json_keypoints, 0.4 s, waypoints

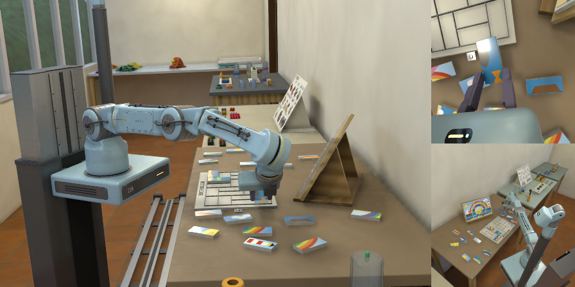R 702 -137 64, -25 52 -82, 89 45 1, 34. Base. Camera 1148 -1311 532, -44 86 -25, 90 44 -4
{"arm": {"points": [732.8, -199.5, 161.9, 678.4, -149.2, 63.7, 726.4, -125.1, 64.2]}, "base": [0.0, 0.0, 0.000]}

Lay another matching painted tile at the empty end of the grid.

{"arm": {"points": [730.6, -150.0, 161.0, 659.9, -133.7, 63.0, 682.1, -95.6, 63.2]}, "base": [0.1, 0.0, 0.000]}
